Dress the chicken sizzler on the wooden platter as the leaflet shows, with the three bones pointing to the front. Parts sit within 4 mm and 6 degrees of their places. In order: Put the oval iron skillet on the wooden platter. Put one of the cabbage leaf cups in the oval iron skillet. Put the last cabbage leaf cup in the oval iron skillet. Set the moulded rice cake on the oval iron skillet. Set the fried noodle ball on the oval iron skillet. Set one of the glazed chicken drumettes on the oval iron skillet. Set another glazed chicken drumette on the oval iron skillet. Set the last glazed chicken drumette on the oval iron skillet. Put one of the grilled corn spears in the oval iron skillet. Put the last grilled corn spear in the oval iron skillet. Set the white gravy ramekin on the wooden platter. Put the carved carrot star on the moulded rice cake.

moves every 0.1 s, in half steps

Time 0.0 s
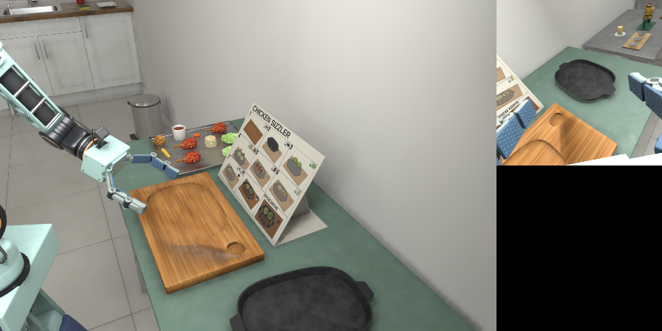C532 R449632435587540469468497405138e371532411

R500500500500500500460
R512500500500496502460
R535502499499492506460
R559504499498486511460
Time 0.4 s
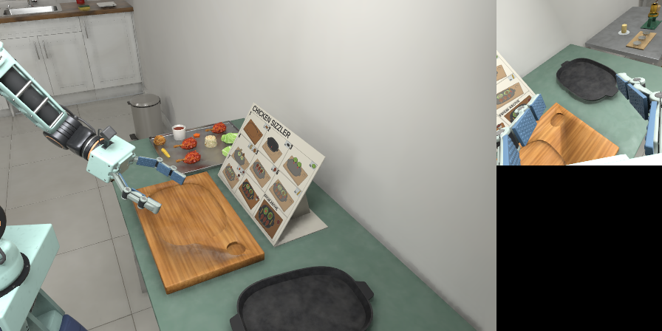C532 R454632435586542473472495404105e371532409

R579508499499480515460
R591512499498476519460
R598518500496474519460
R600524499495474517461
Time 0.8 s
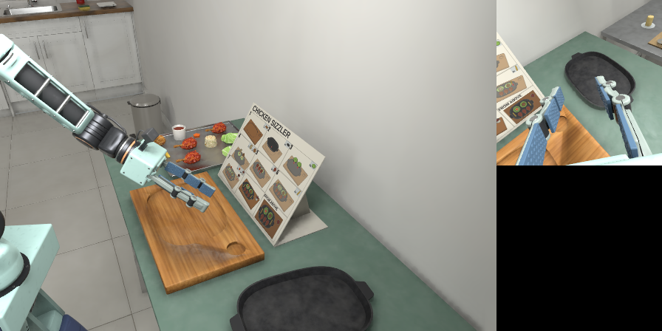C532 R472635435584552484488490401054e374532406

R598530500495474517500
R595534498495474517500
R593540498493474516500
R589550499493476516500
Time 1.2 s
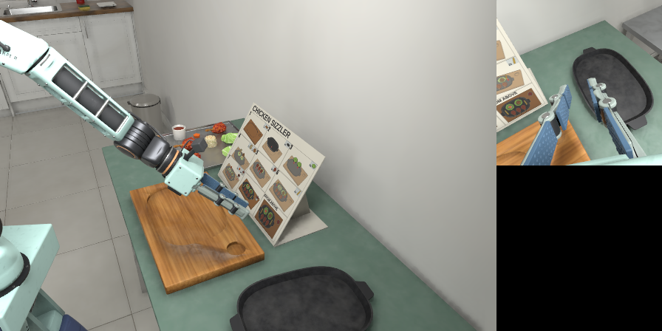C532 R496644435578563498510484402030e385534412

R583558498492478514500
R575568498494482511500
R567578499494484511500
R555586500494486509500
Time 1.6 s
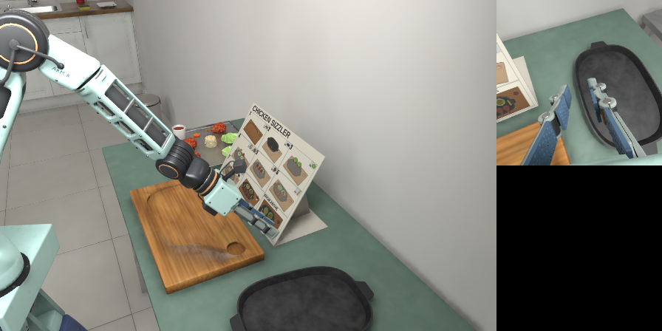C532 R512659434572570503524480405030e404543418

R543592502495488507500
R531590502499490504500
R519586502500494502500e571552486
R508572500
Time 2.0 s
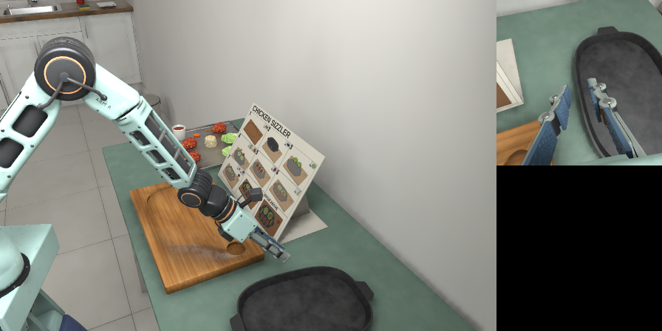C532 R518678434569572506530479407030e422554416

R503552504500498500500
R500532500e526520487
hold
hold
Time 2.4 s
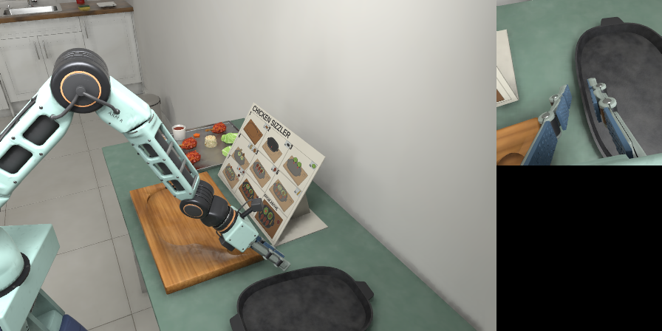C532 R518684434569572506530479407030e427559414

hold
R502502500500500500488
R508512498
R516524499
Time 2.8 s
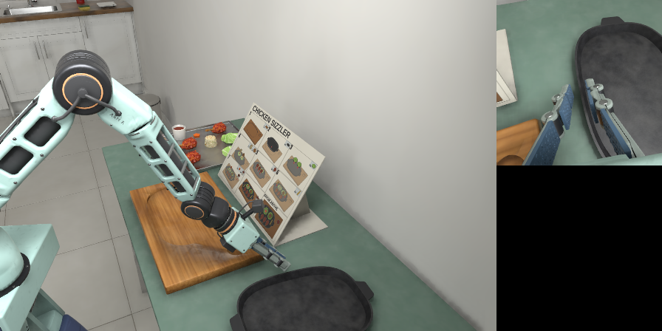C532 R519685434569572506530478407018e428560414

R518534499
R515538495
R509532496
R506524497
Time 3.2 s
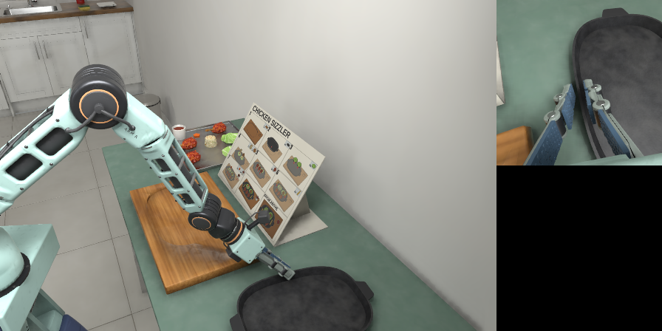C532 R522693433569572506530479407018e434566414

R502512498500500498500
hold
hold
hold
R500500500500500500482
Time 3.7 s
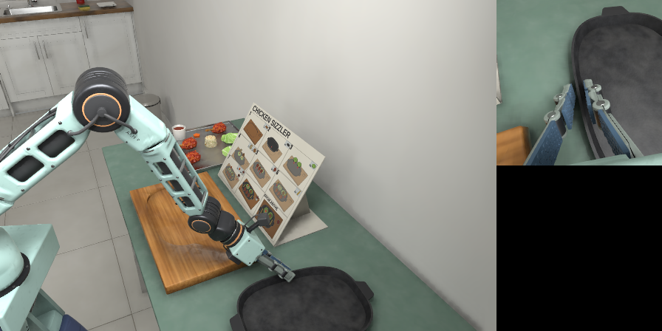C532 R522694433570572506530478407018e435567413

hold
hold
hold
hold
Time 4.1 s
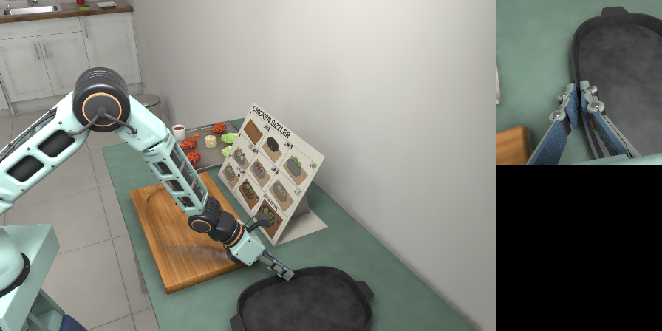C532 R522694433570571505530478407007e435567413

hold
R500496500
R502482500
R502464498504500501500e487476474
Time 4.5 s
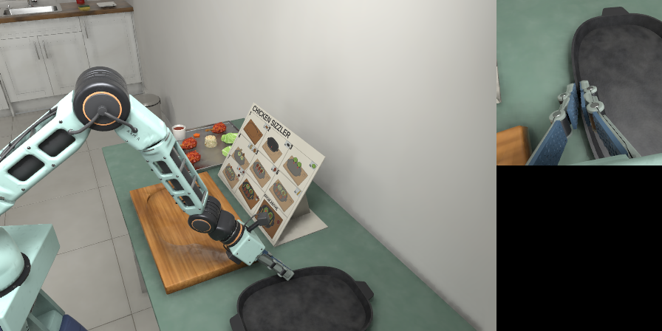C532 R522693433570572505530477408006e434567414

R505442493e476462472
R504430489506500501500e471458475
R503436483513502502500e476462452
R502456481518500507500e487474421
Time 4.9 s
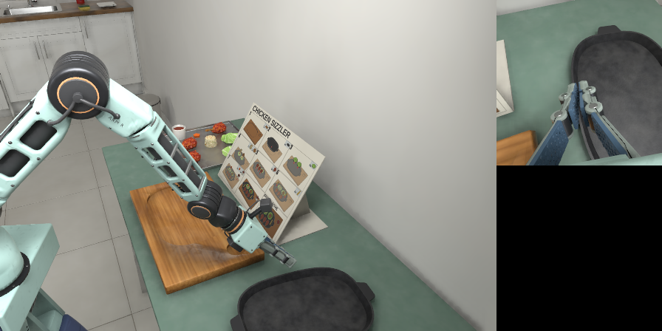C532 R523680431569572508530482406000e429558407

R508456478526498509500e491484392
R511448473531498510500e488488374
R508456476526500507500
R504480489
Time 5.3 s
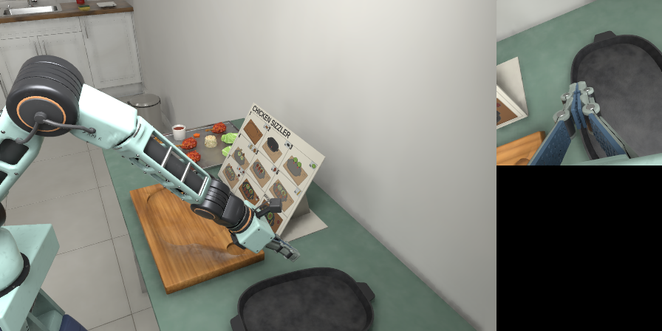C532 R525670425564573522531502405000e426555385

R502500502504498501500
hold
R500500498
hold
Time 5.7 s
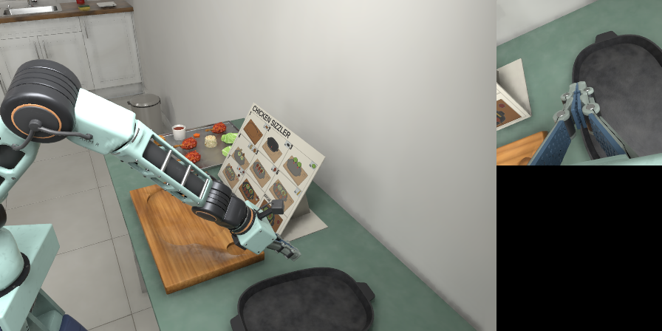C532 R525670425564573524531503405000e426555383

R500500500
R500500500500500500530
R497488505496500499500
R492476512491500498500
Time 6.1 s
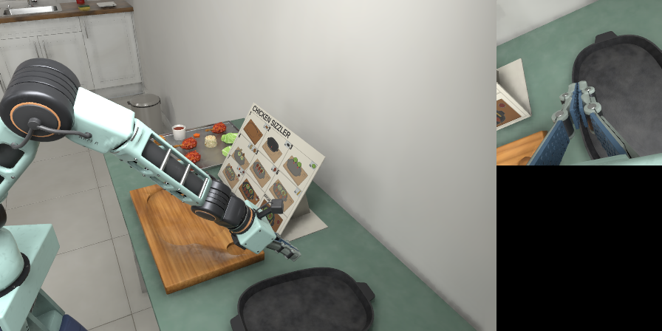C532 R525669426564573523531502405006e425554384

R484488523483500495500e481478571
R477514531472502491500e488490598
R477546531472502491500e508510592
R480570524476502492500e529532566
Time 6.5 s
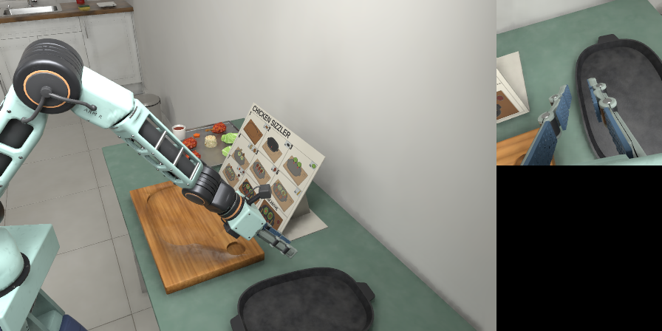C532 R520671432568573511531485406030e424552401

R489570514485502495500
R495552507
R498526502
hold
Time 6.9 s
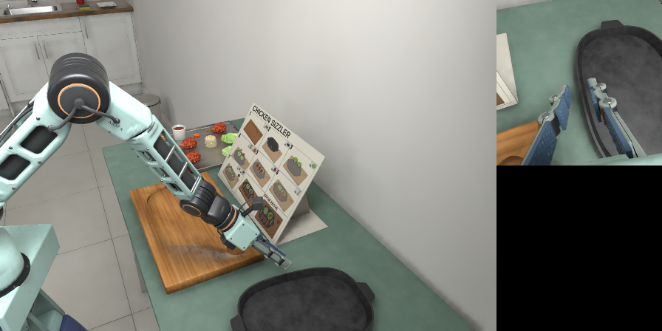C532 R519683434570571505529478407030e430559405

hold
R498500500
R500502500500498500488
R506512499
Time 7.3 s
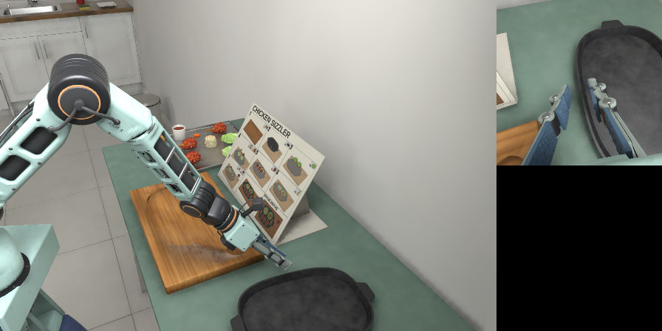C532 R519683434570571506530478407026e430559405

R512524498
R514536497
R514542497498500502500
R509538496
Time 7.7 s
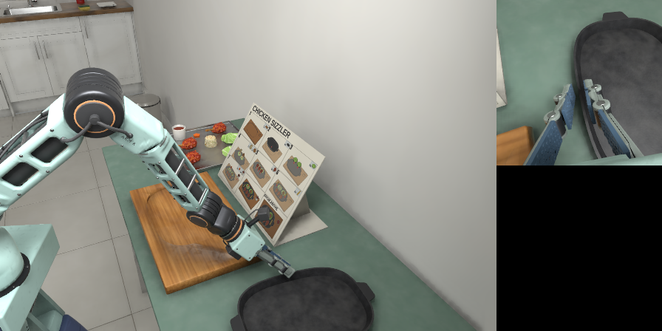C532 R522691433569572505530478407018e435565405

R505528495500500500500
R501516496
hold
hold
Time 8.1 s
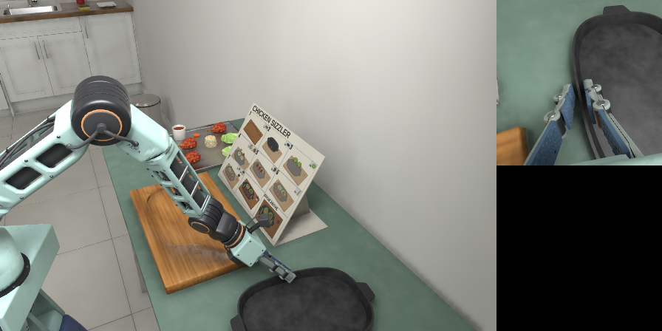C532 R523694433569572506530478407018e438568404

hold
R500500500500500500482
hold
hold
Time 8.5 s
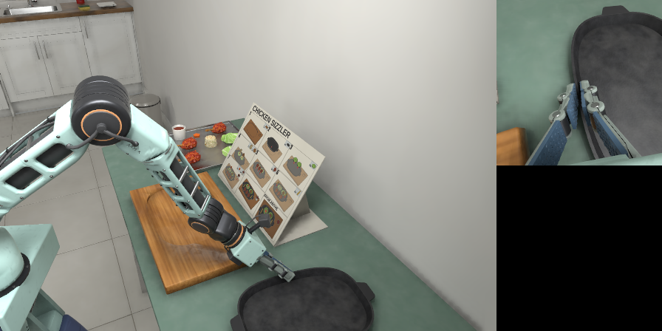C532 R523694432569572505530478407007e438568404

R498500502
hold
R500488500
R502474498
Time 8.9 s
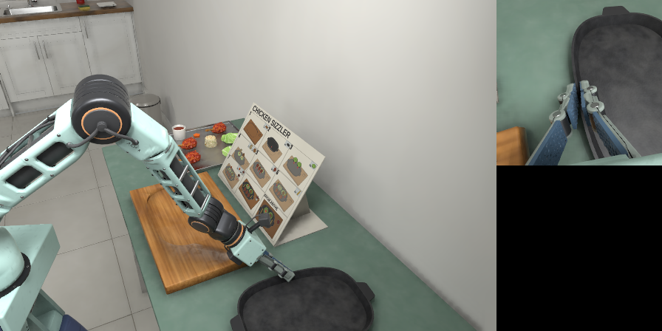C532 R523693432569572505531477408006e437568405

R503456495504502499500
R505446493
R504442489506502499500
R504442487511500502500
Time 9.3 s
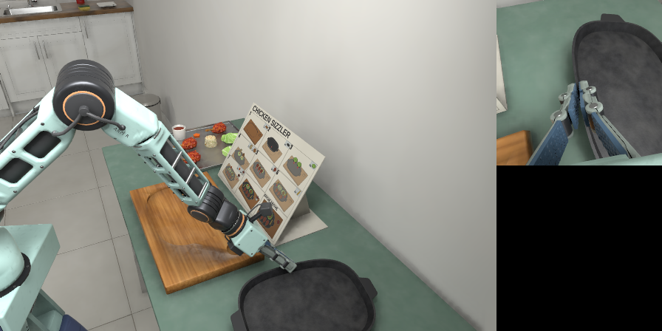C532 R523683430569572506530480407004e432561404

R505442483519500504500
R508440478525500505500
R510440476528500507500e482484404
R511442471528500507500
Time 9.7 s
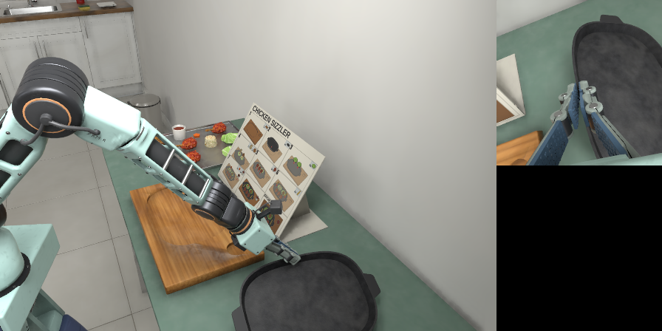C532 R525672425563575521531501405004e427556387

R512442467529500505500
R512444465529500505500
R513446463530500507500
R515448460528500507500e483508444
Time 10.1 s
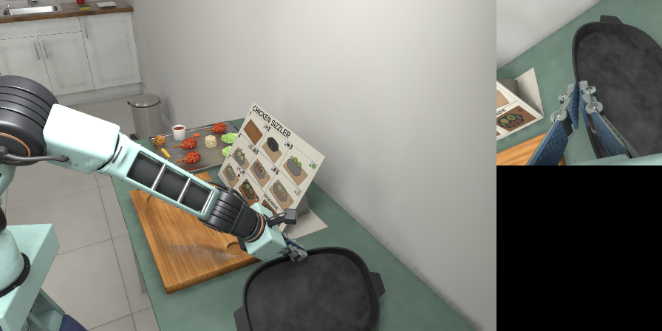C532 R527661417558572539530526408004e423556368

R514452459527500505500e488512449
R516456458529500505500e493518451
R517458452529500505500
R518460448529502505500
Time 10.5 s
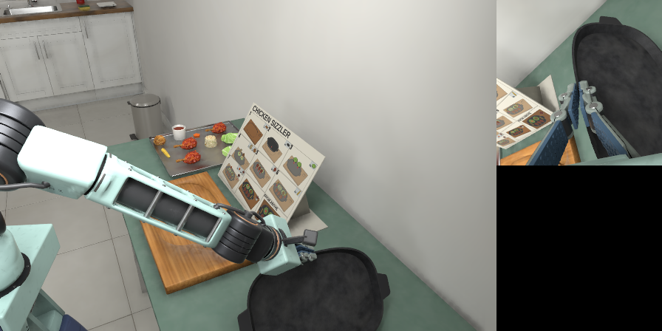C532 R530654408553566553528545415004e421560359

R518462444529502505500
R519464441530500507500
R520468443527500505500
R518472446525502503500
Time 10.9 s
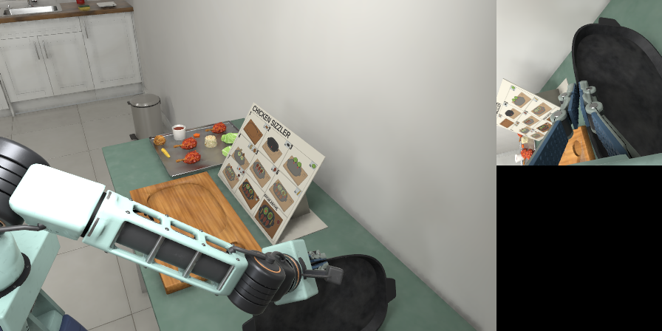C532 R535647394547555569523567430004e423568350

R516476448521504502500
R516480454519502502500
R511484463515502501500
R508484468513502502500e504530477
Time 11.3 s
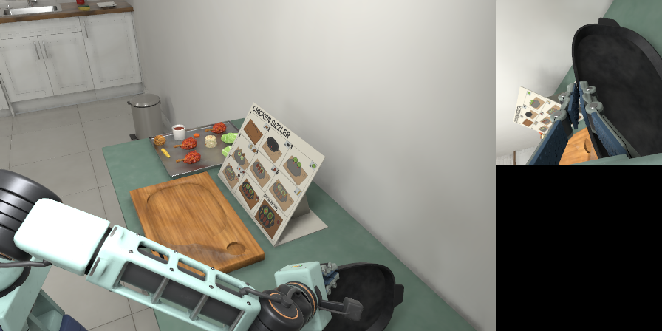C532 R538645385546547575520577439004e426577345

R505484473510502500500e504528477
R504484479510502500500e504520487
R500484492
hold
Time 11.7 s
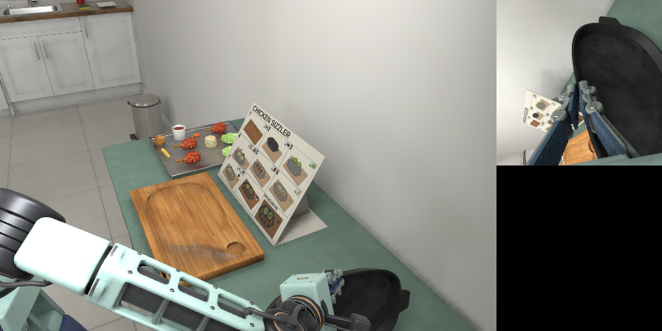C532 R540644382546544577519580443004e427581342

R496488499502500498500
hold
R496490499
hold
R497486494
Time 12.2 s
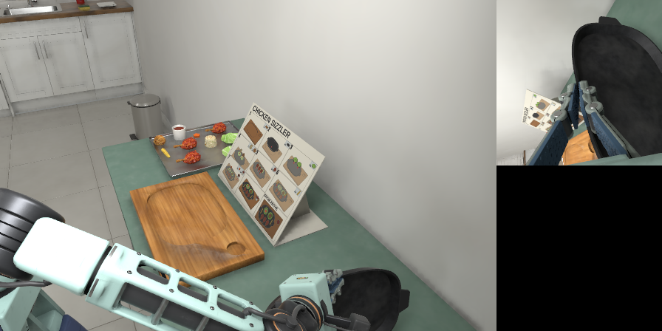C532 R539645382546544577519580443004e427581342

R502476481
R503466471502498498500
R498456468
R486450478501494496500
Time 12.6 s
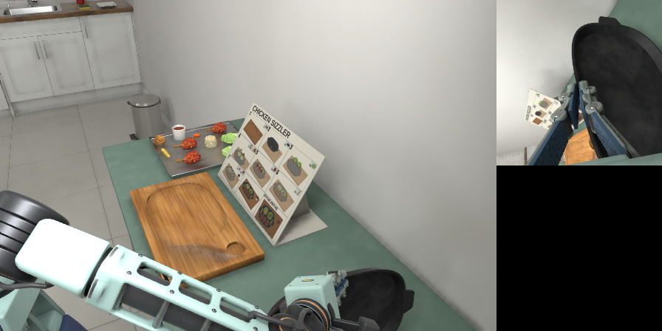C532 R540640377544544578519580444004e428582342

R468446504501488496500
R453450531502482498500
R442458556504480499500
R438464569504476499500
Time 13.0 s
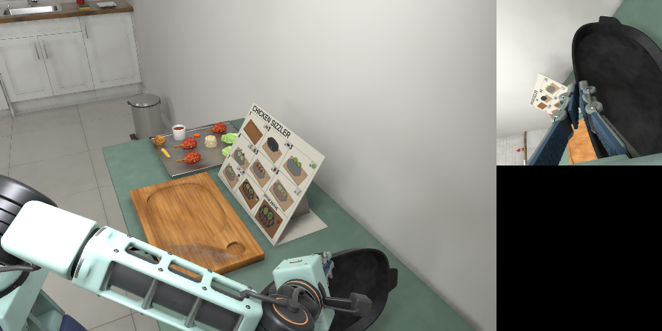C532 R531631382535544583527580446004e425576344

R439468573502476498500e488470510
R441470576502476498500e492472514
R444474580502476498500e495476517
R444478582502476500500e499480518
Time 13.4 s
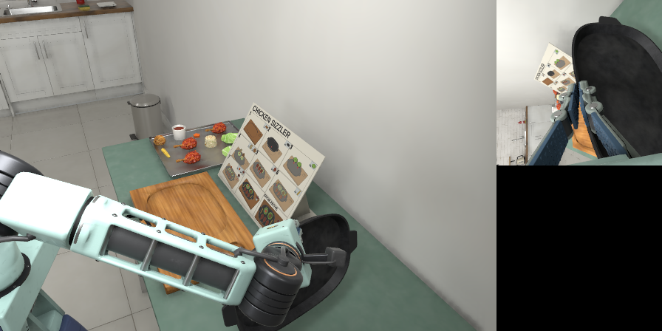C532 R519627399519544588536580452004e422569347

R446480582502476500500e500482520
R447480584502476498500e503482524
R449482583502478498500e505484524
R449484583502478500500e507486525
